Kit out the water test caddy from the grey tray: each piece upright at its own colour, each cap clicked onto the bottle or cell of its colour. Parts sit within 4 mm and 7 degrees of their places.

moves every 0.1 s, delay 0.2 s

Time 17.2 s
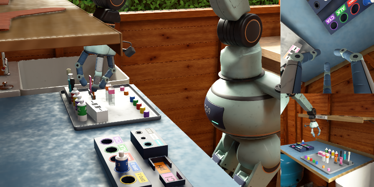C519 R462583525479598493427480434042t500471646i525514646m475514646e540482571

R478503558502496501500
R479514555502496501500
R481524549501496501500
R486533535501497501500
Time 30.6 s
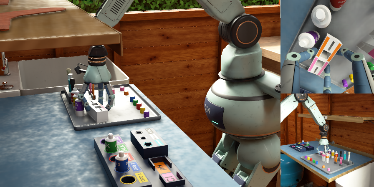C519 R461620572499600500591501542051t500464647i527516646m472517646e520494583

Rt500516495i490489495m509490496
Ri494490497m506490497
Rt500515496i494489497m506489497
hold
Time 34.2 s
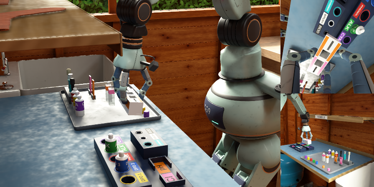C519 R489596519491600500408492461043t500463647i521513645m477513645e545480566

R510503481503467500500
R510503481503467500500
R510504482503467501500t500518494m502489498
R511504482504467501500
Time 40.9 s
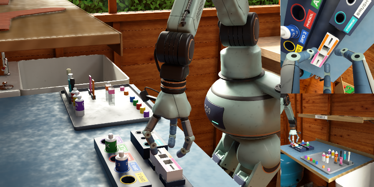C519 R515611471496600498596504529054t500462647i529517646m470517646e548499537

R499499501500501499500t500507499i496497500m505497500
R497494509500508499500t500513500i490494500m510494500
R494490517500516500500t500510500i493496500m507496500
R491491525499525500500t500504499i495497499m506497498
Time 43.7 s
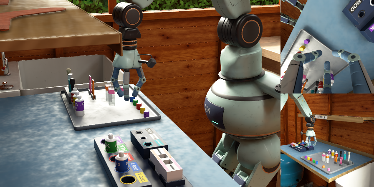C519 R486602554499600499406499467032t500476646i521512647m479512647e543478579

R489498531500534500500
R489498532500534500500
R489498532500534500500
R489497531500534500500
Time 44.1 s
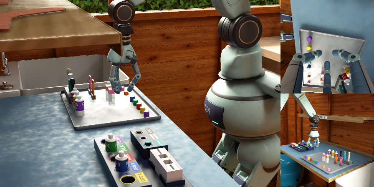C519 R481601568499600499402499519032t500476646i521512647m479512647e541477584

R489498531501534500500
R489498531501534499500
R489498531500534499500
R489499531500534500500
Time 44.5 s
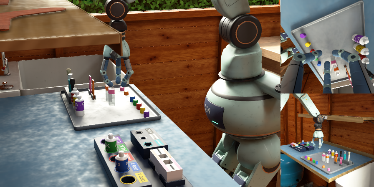C519 R477600582500600500424500566032t500476646i521512647m479512647e539478589

R489501530501533500500
R491505525501526500500
R493509519500518500500
R497507510500509501500
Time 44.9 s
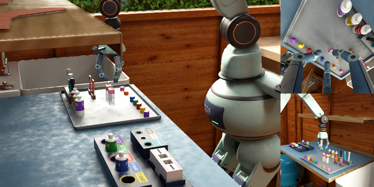C519 R472601594500600500463500593032t500476646i521512647m479512647e536480593

hold
R500500499501500500500
hold
R500500500
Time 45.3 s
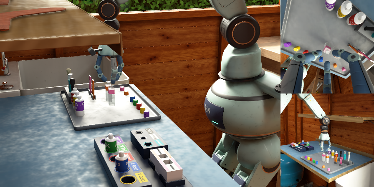C519 R471603597500600500471500596032t500476646i521512647m479512647e535480594

R500501500
R500506500
R499512499
R499518500
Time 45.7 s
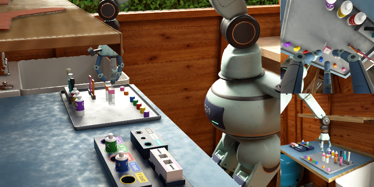C519 R471604597500600500470499595032t500476646i521512647m479512647e534481594

R500520500
R500519500
R500515500
R500508500
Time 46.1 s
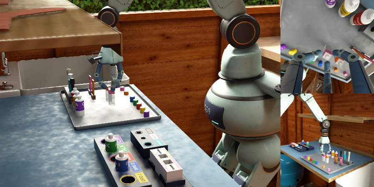C519 R471612597500600501470500595032t500476646i521512647m479512647e529484594

hold
hold
Rt500505500i495497500m505497500
hold
Rt500505500i495497500m505497500
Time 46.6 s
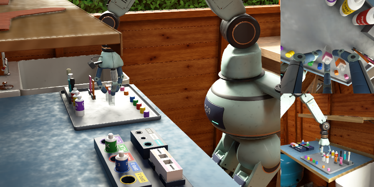C519 R471614597500600501470499595031t500477646i520512647m480512647e528485594

Rt500505500i495497500m505497500
Rt500505500i499500499m501500499
Rt500502500i500500499
Rt500502499i494497497m507497497
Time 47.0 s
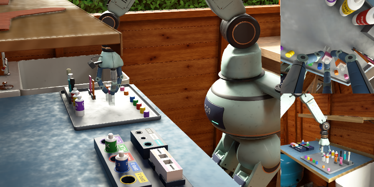C519 R471614597500600501470499595021t500483647i517509648m483509648e528485594

Rt500505497i489494495m511493495
Rt500507496i486492494m514492494
Rt500508496m512493494
Ri487494494m512494494
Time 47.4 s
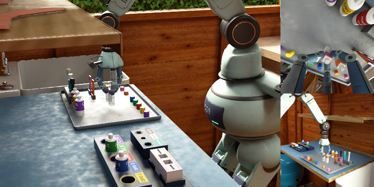C519 R471614597500600501470499595018t500484646i516508646m485508646e528485594

hold
Rm512495494
R500498499
R501490497
R503482492
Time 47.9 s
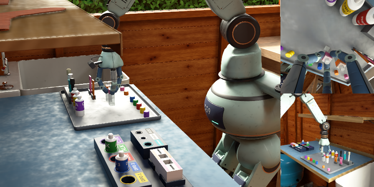C519 R471613596500600501470499595018t500484646i516508647m485508646e528485594

R508481477
R513483462
R516488451499500500500
R518492445
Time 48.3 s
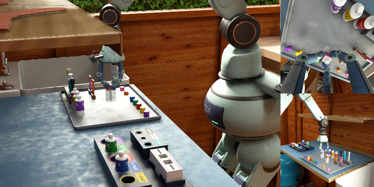C519 R474606587500600501470499595018t500484646i516508647m485508646e535481590

R518494444
R519495443
R519495443
R518495444
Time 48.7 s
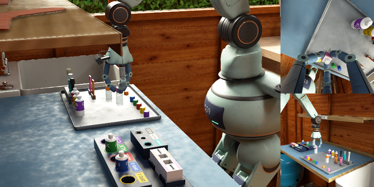C519 R482603563499600500470499595018t500484646i516508647m485508646e540478582

R518494443
R519495444499500499500i487496494m513496494
R518495444
R518495444
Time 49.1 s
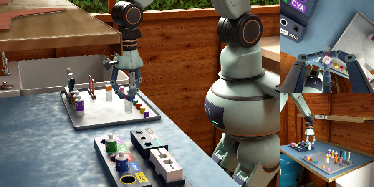C519 R490600538500600500470499595018t500484646i516508647m485508646e543479573

R518495444
R518495445
R519495444498500500500
R519495443
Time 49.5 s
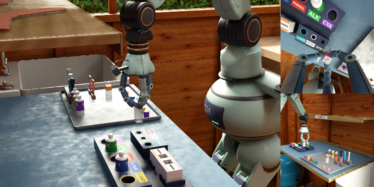C519 R498598513500600501470499595018t500484646i516508647m485508646e545482563

R519494443
R518495443
R518496445
R517498449
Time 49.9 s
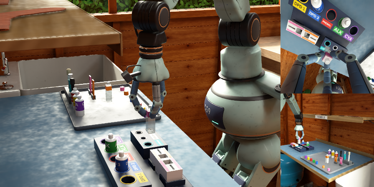C519 R506596488500600499470500595018t500484646i516508647m485508646e546488551

R515501455
R513506463
R508512475
R504515486
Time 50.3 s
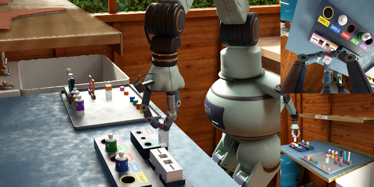C519 R512596469500600500470500595018t500484646i516508647m485508646e548496539

R501510495
R500504500
hold
hold
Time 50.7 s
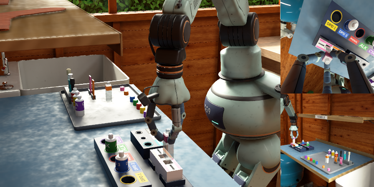C519 R513601465500600499470501595018t500484646i516508647m485508646e548500536

R500502499501500500500
R500505499502501500500
R500507499
R500507500
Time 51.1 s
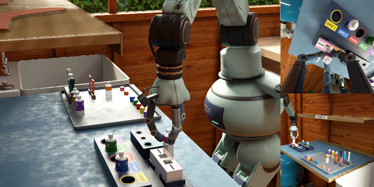C519 R513602465500600500471500596018t500484646i516508647m485508646e547501535

R500509500
R500511500
R500514500
R500516500
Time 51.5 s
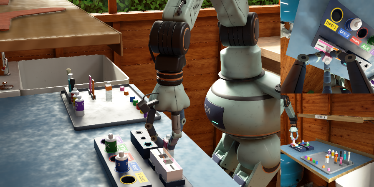C519 R513606465500600501471499596018t500484646i516508647m485508646e547502534

R500514500
R500509500
R500504501
hold
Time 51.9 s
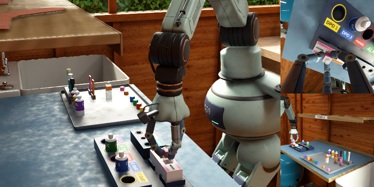C519 R513611465500600501471499596018t500484646i516508647m485508646e546505532

R500500500
hold
Rt500505498i490497496m510497497
Rt500502499i496499499m503499499
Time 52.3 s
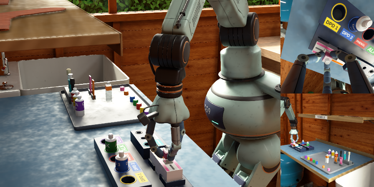C519 R513612465500600501471499596018t500484646i516508647m485508646e546505532

R500499500t500499500i501500500m499500500
R500498500t500497500i503501500m498501500
R500497500t500495500i504502499m496502499
R500491500t500494500i504503499m496503499
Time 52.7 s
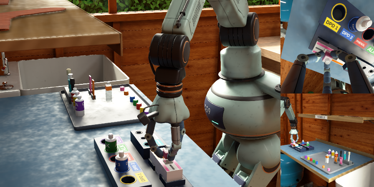C519 R513611465500600501471499596022t500482646i517509647m483509647e546505532

R500483500
R500478501
R499478506i500501500
R496484520
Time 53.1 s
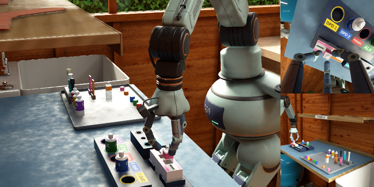C519 R513605465500600501471499596032t500477646i521512646m479512646e547502534

R493492536
R490499549
R488503556
R488505559
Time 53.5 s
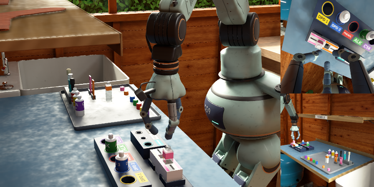C519 R511601479500600500471500596032t500476646i521512646m479512646e547493544

R488505559
R488505559
R488505559
R488505559
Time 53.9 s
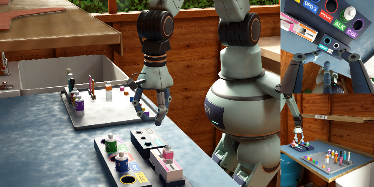C519 R506603505500600500471500596032t500476646i521512646m479512646e546484558

R488505559
R488506560
R488505559
R488505560501499500500
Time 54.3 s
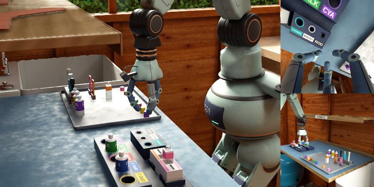C519 R501605531500600500471500596032t500476646i521512646m479512646e546479570

R489505559
R488505559
R487505559
R488505559
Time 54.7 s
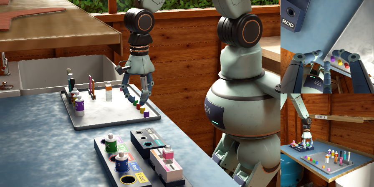C519 R496607557500600500470500595032t500476646i521512646m479512646e545476580

R488505560
R488506559
R487506560
R487505560
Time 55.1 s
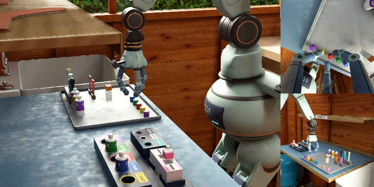C519 R491610583500600499470501596032t500476646i521512646m479512646e542477589

R488505559
R488505559
R487505559
R488506558
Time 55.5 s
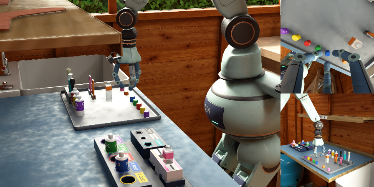C519 R486612609500600499470501596032t500476646i521512646m479512646e537479599

R488505555
R489505548
R492507540
R494510529
